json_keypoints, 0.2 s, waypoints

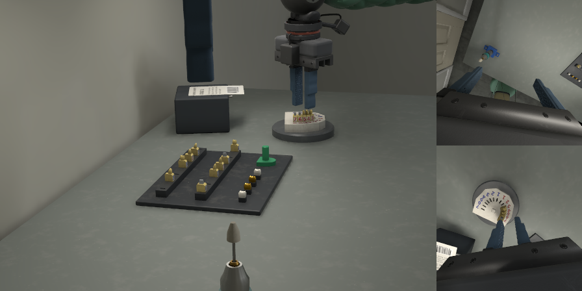R 593 -654 80, -1 -1 -100, -60 80 0, 24. L 773 72 318, 0 0 -100, 0 -100 0, 110. Base. Camera 762 698 437, 0 -95 -31, -100 1 -4
{"right": {"points": [594.6, -652.9, 200.4, 606.5, -671.1, 80.4, 580.2, -636.1, 80.5]}, "left": {"points": [773.7, 71.6, 438.3, 773.4, 6.8, 318.1, 773.4, 136.8, 318.4]}, "base": [0.0, 0.0, 0.000]}

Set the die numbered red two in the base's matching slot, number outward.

{"right": {"points": [604.3, -641.3, 201.4, 618.1, -658.2, 81.4, 590.4, -624.1, 81.4]}, "left": {"points": [773.1, 70.7, 438.8, 772.9, 6.0, 318.6, 772.9, 136.0, 318.9]}, "base": [0.2, 0.0, 0.000]}
